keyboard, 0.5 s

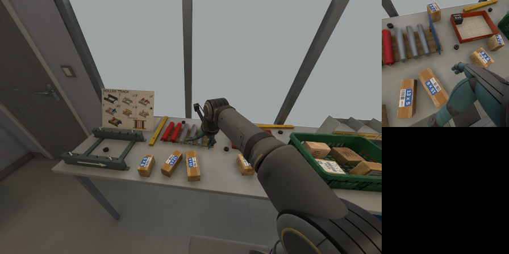R 27 388 401, -64 77 4, 71 57 41, 81, tips 12 -31 89, 18 110 89, 3 111 90. Base. Camera 1444, 0 60 80, 100 0 0

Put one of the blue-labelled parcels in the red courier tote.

> a12 f49 w16 k6 e9 l24
